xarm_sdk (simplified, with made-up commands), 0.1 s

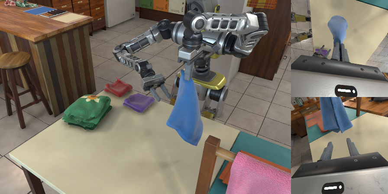R 454 22 1008, 39 86 -33, 91 -41 0, 45. L 518 164 1195, 0 0 -100, 100 2 0, 4. Base. Camera 1286 509 1659, -68 -48 -56, -58 81 1
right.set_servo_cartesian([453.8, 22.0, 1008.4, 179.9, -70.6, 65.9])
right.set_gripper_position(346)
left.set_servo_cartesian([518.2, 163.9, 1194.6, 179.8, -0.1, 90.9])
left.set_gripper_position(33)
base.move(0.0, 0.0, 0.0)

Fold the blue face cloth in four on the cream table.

right.set_servo_cartesian([465.1, 37.1, 1009.5, 180.2, -71.5, 59.1])
left.set_servo_cartesian([518.2, 163.9, 1195.1, 179.8, -0.1, 91.1])
left.set_gripper_position(0)
base.move(0.2, 0.0, 0.0)
